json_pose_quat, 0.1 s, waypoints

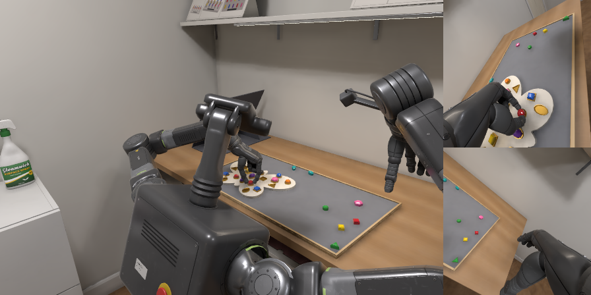R 436 -275 245, 0 0 -100, 100 0 0, 96, tips 15 -12 123, 21 106 124, 4 106 125, -13 107 122, -28 104 102. L 492 233 37, 0 0 -100, -70 72 0, 5, tips 16 -32 124, 16 -60 125, 6 -44 65, -10 -42 58, -22 -41 52. Base. Camera -215 -515 561, 58 73 -36, 77 -63 -6
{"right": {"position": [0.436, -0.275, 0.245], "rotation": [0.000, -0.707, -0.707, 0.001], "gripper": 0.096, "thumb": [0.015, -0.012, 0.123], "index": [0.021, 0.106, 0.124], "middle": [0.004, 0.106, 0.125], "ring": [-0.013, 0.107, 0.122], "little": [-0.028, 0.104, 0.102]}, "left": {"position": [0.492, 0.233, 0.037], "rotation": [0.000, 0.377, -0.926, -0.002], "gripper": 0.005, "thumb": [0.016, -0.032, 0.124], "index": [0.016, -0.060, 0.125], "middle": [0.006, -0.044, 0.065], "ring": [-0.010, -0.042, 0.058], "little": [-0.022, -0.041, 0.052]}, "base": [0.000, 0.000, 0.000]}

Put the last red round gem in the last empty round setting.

{"right": {"position": [0.436, -0.276, 0.245]}, "left": {"position": [0.491, 0.233, 0.032], "rotation": [0.001, 0.381, -0.925, 0.003], "gripper": 0.000, "thumb": [0.017, -0.039, 0.122], "index": [0.017, -0.053, 0.123], "ring": [-0.010, -0.041, 0.059], "little": [-0.021, -0.041, 0.052]}}
